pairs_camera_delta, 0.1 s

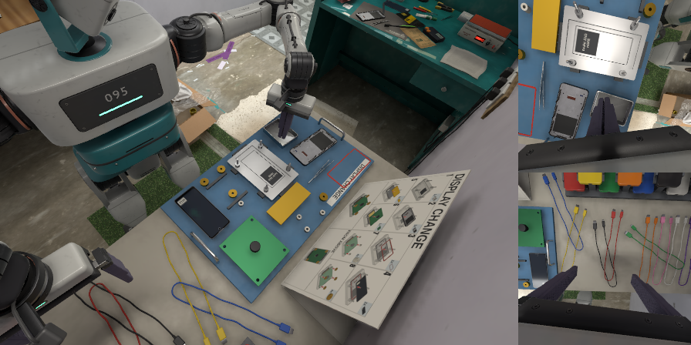R -296 224 468, -8 51 85, -76 52 -39, 128. L 77 -127 882, -8 52 85, -92 -37 14, 2. Base. Camera 1598, 8 -51 -85

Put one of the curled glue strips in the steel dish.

R: rotation rx=-0.1 ry=+0.0 rz=+0.0 | L: position x=-19 y=-19 z=+10 rotation rx=-1.2 ry=+9.7 rz=+16.7 grip=-2 | base forward=+0 left=+0 turn_left=+0.0
